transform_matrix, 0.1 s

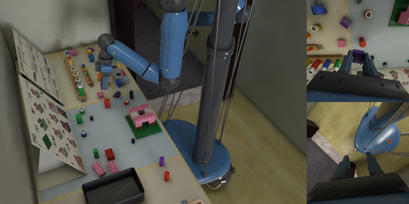R 70 -216 89, -19 -2 -98, -9 100 0, 46. L 393 194 130, 10 11 -99, -43 90 5, 30. Base. Camera -100 1279 1056, 17 -73 -67, -97 -23 0
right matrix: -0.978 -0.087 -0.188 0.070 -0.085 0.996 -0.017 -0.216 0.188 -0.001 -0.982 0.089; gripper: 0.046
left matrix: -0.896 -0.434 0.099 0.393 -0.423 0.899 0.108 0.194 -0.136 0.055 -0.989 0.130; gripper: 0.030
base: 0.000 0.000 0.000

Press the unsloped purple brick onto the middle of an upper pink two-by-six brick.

right matrix: -0.978 -0.087 -0.190 0.071 -0.086 0.996 -0.014 -0.218 0.191 0.002 -0.982 0.088
left matrix: -0.896 -0.433 0.097 0.395 -0.423 0.899 0.111 0.191 -0.135 0.059 -0.989 0.130; gripper: 0.000
base: -0.018 0.028 0.059
